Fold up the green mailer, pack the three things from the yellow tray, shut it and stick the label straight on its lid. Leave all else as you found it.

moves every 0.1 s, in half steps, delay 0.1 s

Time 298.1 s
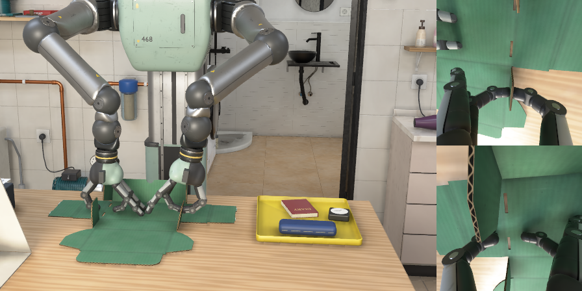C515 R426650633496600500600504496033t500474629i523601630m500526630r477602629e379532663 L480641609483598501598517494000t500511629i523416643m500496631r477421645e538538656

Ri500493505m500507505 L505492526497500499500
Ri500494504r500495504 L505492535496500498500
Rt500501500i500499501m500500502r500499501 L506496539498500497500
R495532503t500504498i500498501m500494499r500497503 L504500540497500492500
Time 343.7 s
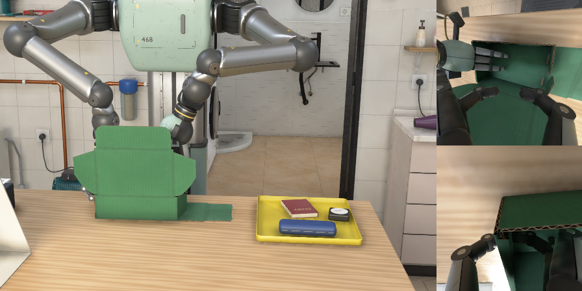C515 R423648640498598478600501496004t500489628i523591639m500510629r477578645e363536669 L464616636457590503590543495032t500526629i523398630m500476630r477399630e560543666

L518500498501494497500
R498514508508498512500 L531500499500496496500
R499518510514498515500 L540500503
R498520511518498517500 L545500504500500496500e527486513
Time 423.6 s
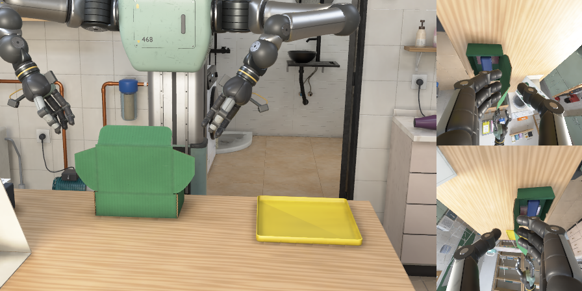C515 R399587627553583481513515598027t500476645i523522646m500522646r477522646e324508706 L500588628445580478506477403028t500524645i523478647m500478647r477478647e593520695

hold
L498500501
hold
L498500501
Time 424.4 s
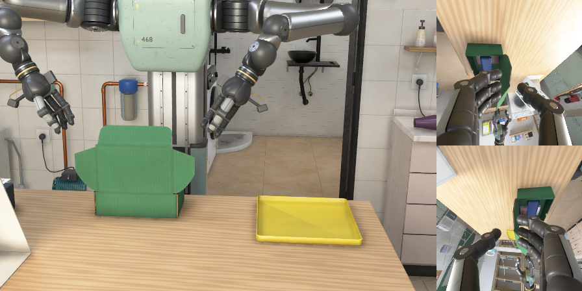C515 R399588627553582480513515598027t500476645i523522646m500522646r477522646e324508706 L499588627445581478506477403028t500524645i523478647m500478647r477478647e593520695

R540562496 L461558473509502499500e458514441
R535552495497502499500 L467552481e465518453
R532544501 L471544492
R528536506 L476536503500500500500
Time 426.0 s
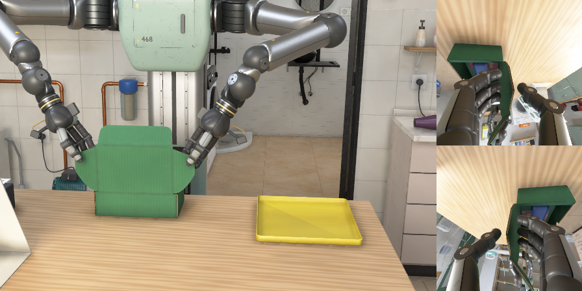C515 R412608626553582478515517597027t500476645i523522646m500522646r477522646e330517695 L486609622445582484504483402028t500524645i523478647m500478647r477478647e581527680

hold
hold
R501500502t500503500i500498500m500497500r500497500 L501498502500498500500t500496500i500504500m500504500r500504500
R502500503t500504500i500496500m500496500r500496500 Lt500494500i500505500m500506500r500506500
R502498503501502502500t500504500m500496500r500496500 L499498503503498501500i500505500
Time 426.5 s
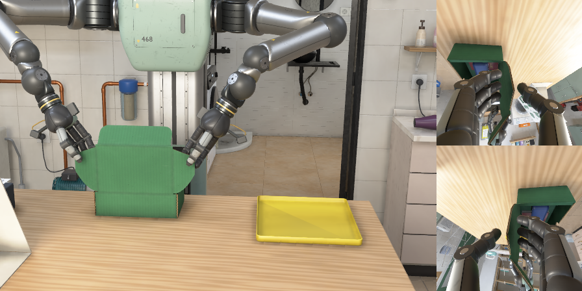C515 R412608625553582478515517597027t500477645i523522646m500522646r477521646e330517695 L486608622446582483505483402027t500523645i523478647m500479647r477479647e582527680

R502498503t500504500i500496500m500496500r500496500 Lt500494500i500505500m500506500r500506500
R502498503502502499500t500504500i500496500m500496500r500496500 L500498504500498500500t500494500i500505500m500506500r500506500
R500500504502502499500t500504500i500496500m500496500r500496500 L500498504500498500500t500494500i500505500m500506500r500506500
Rt500504500i500496500m500496500r500496500 L499498503502498499500t500494500i500505500m500506500r500506500
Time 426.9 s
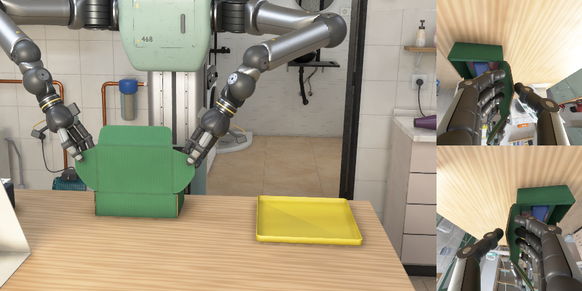C515 R413608626553582478516516597017t500481645i523517646m500517646r477517646e330517695 L486608622446582483506484401013t500517645i523485647m500486647r477486647e582527680

R500498504501502502500t500504500i500496500m500496500r500496500 L499498503t500494500i500505500m500506500r500506500
R502500503503502501500t500504500i500496500m500496500r500496500 L499498503503498501500t500494500i500505500m500506500r500506500
R502498503503504501500t500504500i500496500m500496500r500495500 L500498504503496501500t500494500i500506500m500505500r500505500
R504498510506516498500t500504500i500496500m500496500r500495500 L499500510506484501500t500500499i500506500m500501499r500501499
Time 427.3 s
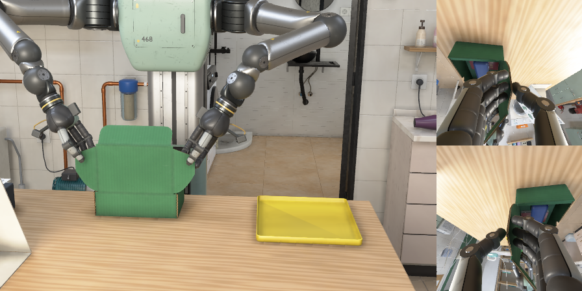C515 R413609626552583478517515597009t500486645i523513646m500512646r477512646e330517695 L486608622446583484507486401001t500511646i523490647m500492647r477492647e581527680

R505498516510528496500t500504500i500496500m500496500r500495500 L498500515511472502500t500495497i500501499m500504498r500504498
R506498520511534495500t500504500i500496500m500495500r500500499 L496500519512466504500t500490495i500502498m500506497r500506497
R506498517513536494500t500499500i500496500m500495500r500501499 L494498520512464504500t500485493i500503497m500507497r500508496
R508500516512536492500i500496500r500501500 L493498519512464504500m500507497r500509496
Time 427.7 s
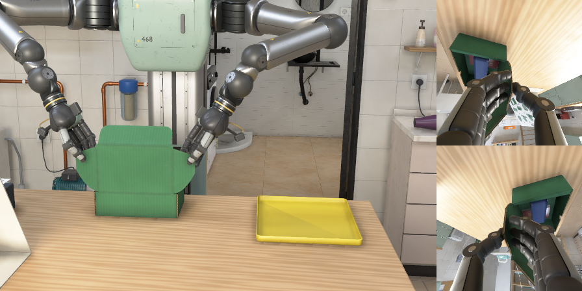C515 R414609628549583475534508594002t500488645i523508646m500508646r477509647e329518697 L486608625448583480525492403000t500511645i523494646m500493647r477492647e583529681

R509500518509534492500t500505498i500499499m500500499r500496499 L494498516512466507500
R512500519509534492500t500512495i500498498m500499498r500493498 L491498515510464508500r500510496
R512500519509536492500t500516493i500497497m500496497r500492497e498504501 L489500516510464508500
R514500517506536491500i500497499e500502500 L489500516510464508500e499504498
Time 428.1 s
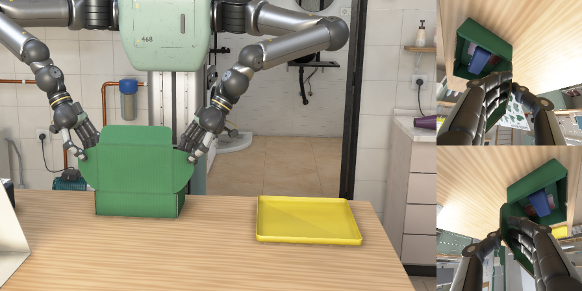C515 R415609631547583468558498581001t500487645i523505645m500506646r477510647e327520699 L485608628450583473550502413000t500509645i523496644m500493647r477492647e584530683

R514500515506536491500t500512495m500494498 L489500516508464509500e499504498
R516500514505534490500i500498500r500493498 L487502518504464510500
R517502515501534487500i500498499 L487502518503464512500
R520502516499536487500 L486502516501464513500
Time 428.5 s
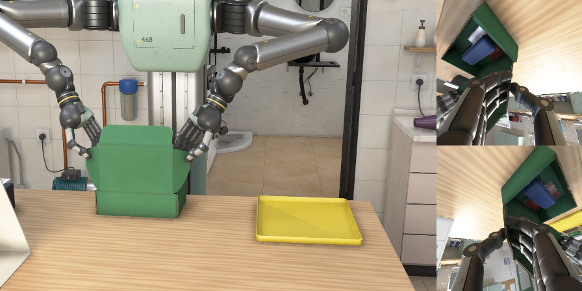C515 R417609634542581460577490563000t500490644i523504645m500506646r477509646e327521700 L482609631453581465571510430000t500509644i523496644m500493647r477493647e584532683

R519504514499536487500 L485502514500464514500
R520504513498534485500 L485504514500466514500
R520504513496532483500 L485504514498466515500t500489495i500502499m500509496
R520506513493532481500 L485504514496468519500
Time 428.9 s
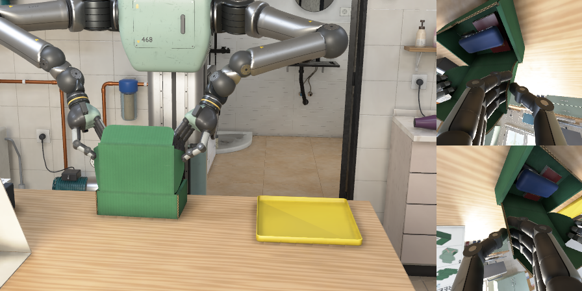C515 R420609637538577449590482540000t500490644i523504645m500506646r477508647e326526701 L479609634456577453585519451000t500508644i523496644m500493647r477493647e584536684

R520508513492530479500i500496498m500493497 L485504514492470521500
R520508513490528478500e501538509 L485504514491470523500
R520508513489526479500 L483504514491472523500
R517510515483518485500 L486506516485482517500
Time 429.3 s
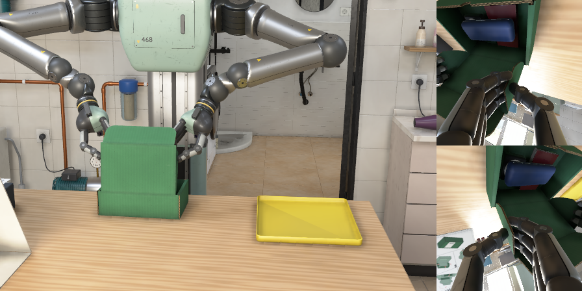C515 R424610639536568436593469520000t500490644i523505645m500506646r477508647e326533703 L476610636458568440591530471000t500508644i523496644m500492647r477493647e584544688

R512516519479508492500e505570526 L493510519479492511500
R504518521475504497500e509580530 L500512519475496506500t500490496i500503499m500512495r500506497e493570540
R501522521471502499500t500509497i500493497e518588529 L503516519472498504500e481584545
R501528521468500502500e527594530 L504520521466498503500e474588548
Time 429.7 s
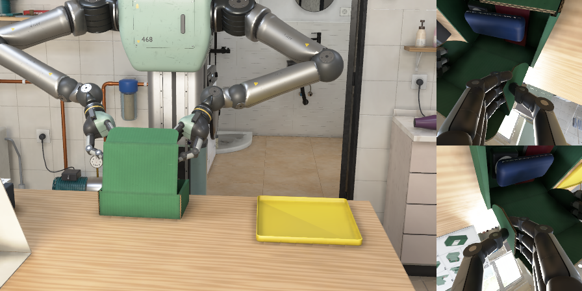C515 R426612642535556425592465516000t500491644i523506645m500507646r477508647e327546708 L474613640458557429590535475000t500508644i523496644m500492648r477495647e583556694

R498532523464498504500 L506524520462500500500e471576544
R497534521464496507500 L505526518461504499500e476556537
R495536518465494508500t500508497m500491496r500491496 L506526517461506499500e482540528
R495536515465492508500 L506524517463508498500
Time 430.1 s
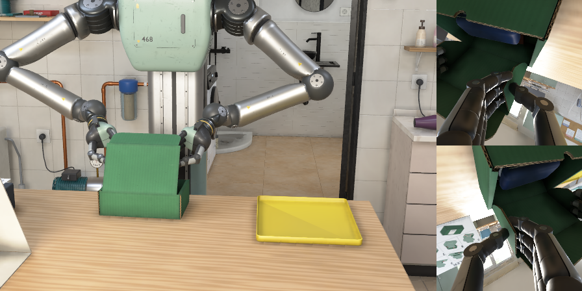C515 R426616647535537414592471525000t500491644i523505645m500507646r477510647e332562714 L475618644457537418590528466000t500508644i523496644m500492648r477494647e578571704

R496536517464490511500 L505524516465510494500
R494534516468490513500 L505524516469510492500
R496524512480492510500 L503516512479508497500t500491496m500512494r500509496
R496512505t500507498i500491496r500492497
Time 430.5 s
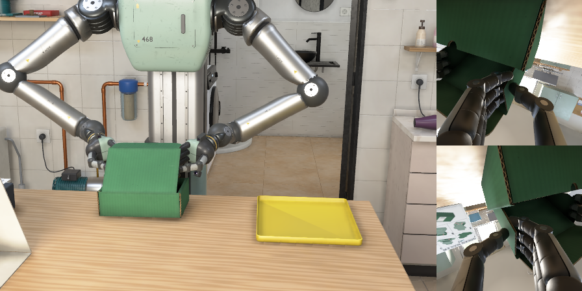C515 R425622650539517410592485537000t500491644i523507646m500507647r477509647e336570717 L477623647452518414588514454000t500508644i523497644m500492648r477493647e576577708

hold
L500498500500500500500
Lt500493497i500501500m500510495r500508497
L500498500501500497500t500497499i500501500m500504498r500503499
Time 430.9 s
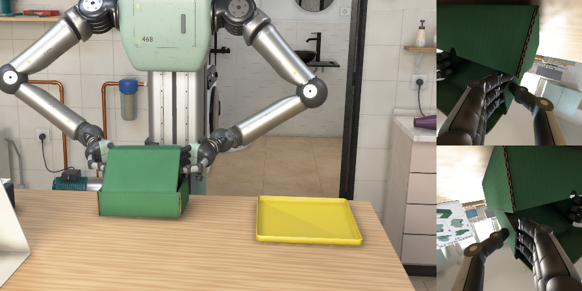C515 R425623650540515410592487538000t500491644i523507646m500507647r477509647e336571717 L477624648451515414587512452000t500508644i523497644m500492648r477493647e575577708

Ri500490494r500493497 L502496499501502497500t500501500i500499500m500499500r500499500
L503496501501504497500
L503498501502506496500t500501500
R499506503 L500496500502506496500t500501500i500498500m500499499r500500499
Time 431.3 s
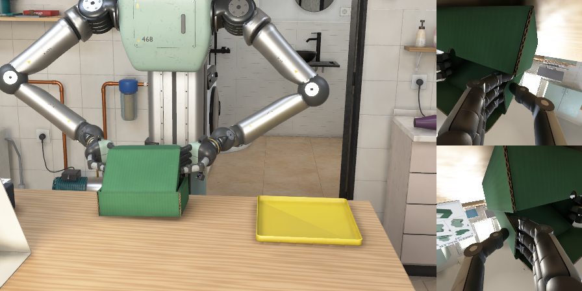C515 R425623650540515409592487538000t500491644i523507646m500507647r477508647e336571717 L477624648450517415587510451001t500509644i523497644m500490648r477490648e577576708

L501496502502504496500t500503500i500496500m500498499r500498499
L502494515502504496500t500508500i500490501m500492499r500493499
L503492534502504496500t500513500i500483502m500490499r500489499
L507492552t500517500i500479503m500489500r500488500
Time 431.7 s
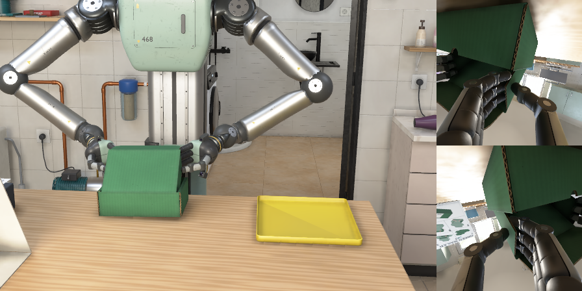C515 R425623650540515409592487538000t500491644i523506645m500507647r477509647e336571717 L478623650448520417585509448010t500514644i523491644m500486647r477487647e579573708

L514492562t500517500m500490500r500488500
L538492556t500510500m500492500r500491500e526482526
L562492541500500500500t500504500r500495500
L558492524508498505500i500499500
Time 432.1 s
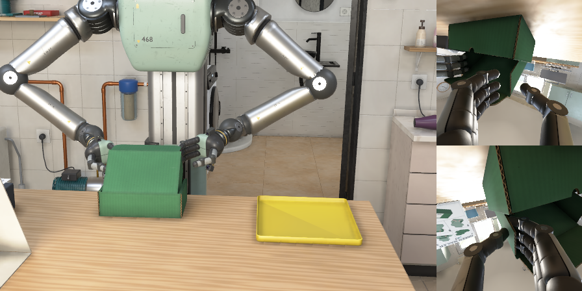C515 R425623650540515409592488538000t500491644i523506645m500507647r477509647e336571717 L484621661447521418585508448037t500529645i523474647m500475647r477474646e583571713

L541492512518496510500
L524492504525494513500
L513492499529494515500
L508492497531492516500
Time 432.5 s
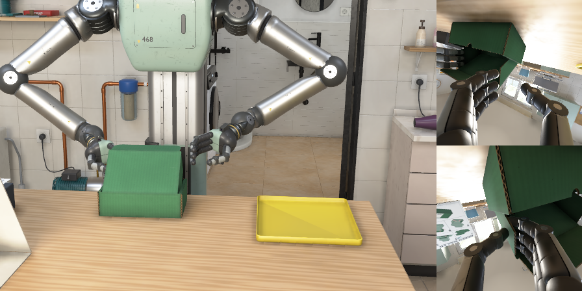C515 R425623650540515409592488538000t500491644i523506645m500507647r477509647e336571717 L492620664448529420585522453038t500529645i523473647m500473647r477473647e591562717

L508492497531492516500
L509494499532494517500
L509492499532494517500
Rt500506498i500490495m500490495 L506492498531494516500
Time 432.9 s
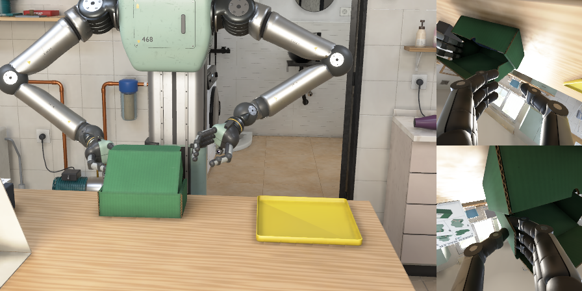C515 R425623650540515409592488538000t500491644i523506645m500507647r477509647e336571717 L494619663448541425584543466038t500529645i523473647m500473647r477473647e595553718

L505492497531494516500
L505492497532494517500
L505490497532494517500
L504488495532496513500
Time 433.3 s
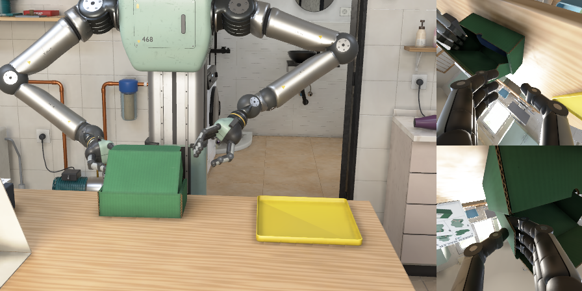C515 R425623650540515409592488538000t500491644i523506645m500507646r477509647e336571717 L496617662446552434578560483038t500529645i523473647m500473647r477473647e599544719

L504484495531500508500
L499474491529510498500
L494466487525522487500
L496462483522528479500
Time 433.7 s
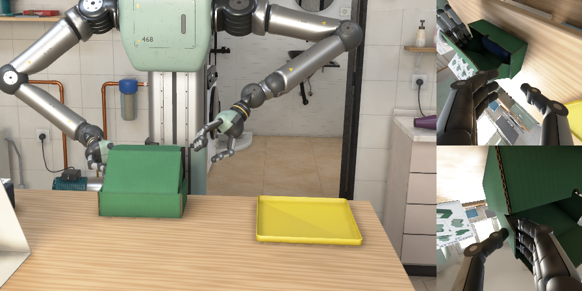C515 R425623650540515409592488538000t500491644i523506645m500507646r477509647e336571717 L496613660443564448577564494038t500529645i523473647m500473647r477473647e602534720

L495458482524530475500
L492456479528532473500e477484412
L492452477529534472500
L492452477529534472500
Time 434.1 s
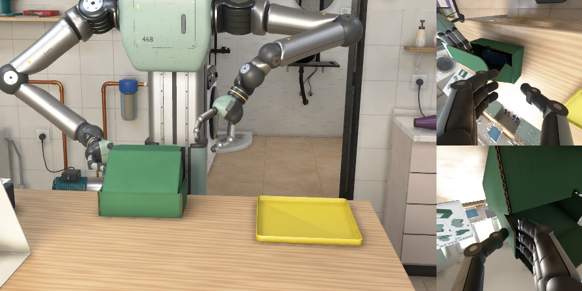C515 R425623650540515409592488538000t500491644i523506645m500507646r477509647e336571717 L495605656447580473585551486038t500529645i523473647m500473647r477473647e600529710

L493464485521522482500
L492484495509510492500
L496498505
hold
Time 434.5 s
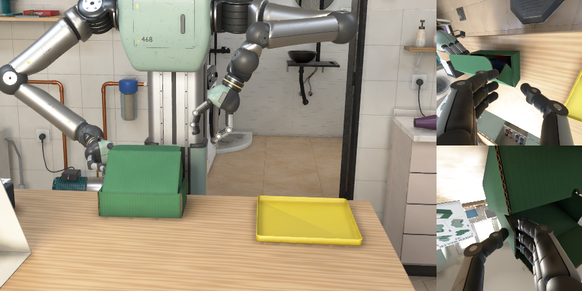C515 R425623650540515409592487538000t500491644i523506645m500507646r477509647e336571717 L494599654454588490588544480038t500529645i523473647m500473647r477473647e593526695

L497498502500502500500
L484496501495518496500
L471492499487538491500
L464490499485546488500
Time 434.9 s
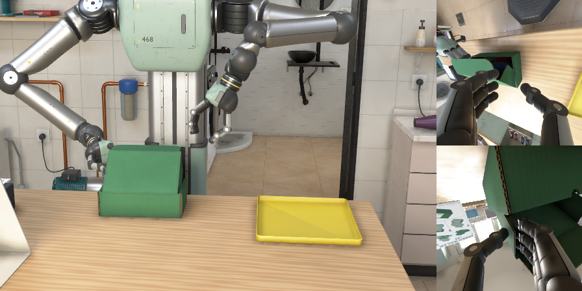C515 R425623650540515409592488538000t500491644i523505645m500507646r477509647e336571717 L493599654455589492586541471038t500529645i523473647m500473647r477473647e591526692

L462490500485548488500
L462490500485548491500
L462490500485548491500
L462490500485548488500e450480449
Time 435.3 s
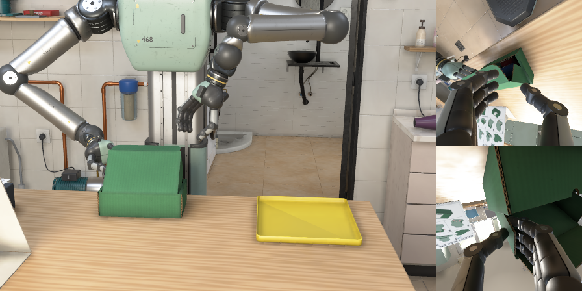C515 R425623650540515409592488538000t500491644i523505645m500507646r477509647e337571717 L485597653460592497572529438038t500529645i523473647m500473647r477473647e583525681

L462490500485548488500
L462490500484548489500
L463490502484548489500
L463492502485548488500e441466457
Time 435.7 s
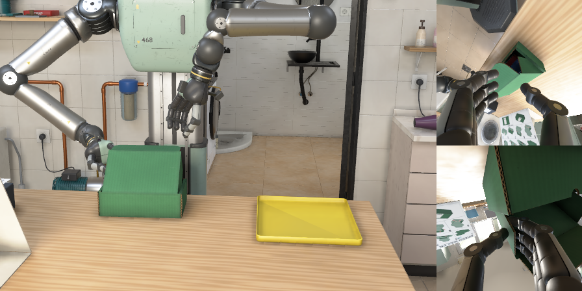C515 R425623650540515409592488538000t500491644i523505645m500507646r477509647e336571717 L477595653468595499546515413038t500529645i523473647m500473647r477473647e572521671

L465492501485548488500e440454462
L465492501485548491500e440458469
L464498504485546491500e442458473
L459506503487538491500e432468472
